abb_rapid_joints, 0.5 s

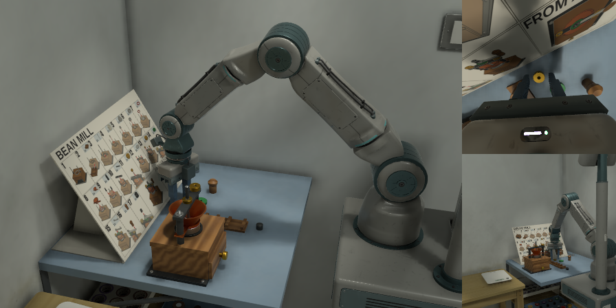R joints -6 40 -13 96 12 45 10, 604 -27 22, 0 0 -100, -38 -93 0, 40. Torso joints 431. Camera 169 1090 767, 23 -86 -46, -97 -26 1
MoveAbsJ [-6.4,40.4,-13.0,96.0,12.1,44.9,10.0], vmax, fine, tool0;
g_MoveTo 39.6;
Set_torso [431.3];

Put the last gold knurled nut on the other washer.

MoveAbsJ [-6.3,41.0,-12.8,96.1,12.2,44.1,9.9], vmax, fine, tool0;
